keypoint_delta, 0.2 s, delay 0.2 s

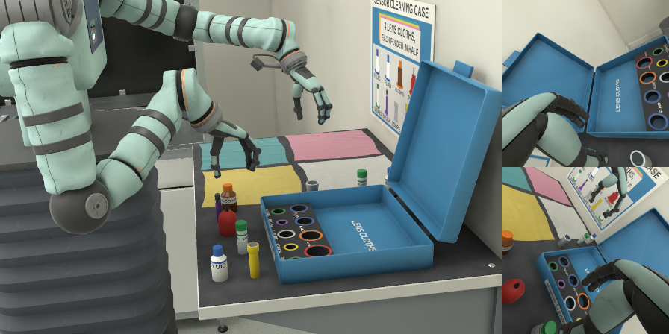R -61 415 1135, 0 100 -1, 88 0 48, 59, tips 13 4 105, 18 76 106, 4 76 105. L 110 376 1341, -1 100 0, -72 0 70, 48, tips 13 -11 104, 17 -74 105, 4 -70 105. Base. Camera 591, -2 34 94, 100 7 0

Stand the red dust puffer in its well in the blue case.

R477536561497499496501499507t500498500i500501500m500501500 L500548508497501503503501496t500503500i500504500m500500500 B500500500
